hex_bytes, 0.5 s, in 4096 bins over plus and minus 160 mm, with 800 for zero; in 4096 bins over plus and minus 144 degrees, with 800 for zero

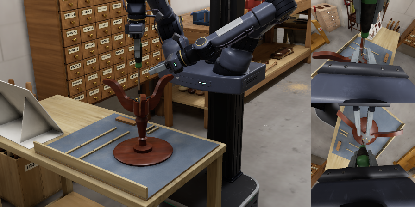R -81 416 1581, -1 100 0, -7 0 -100, 29. L -26 487 1572, -89 42 16, 17 -1 99, 20. Base. Camera 848, -1 37 93, 100 3 0

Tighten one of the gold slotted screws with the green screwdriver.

80C8208217FF80B7BCFFB800800800800800800D17800800800
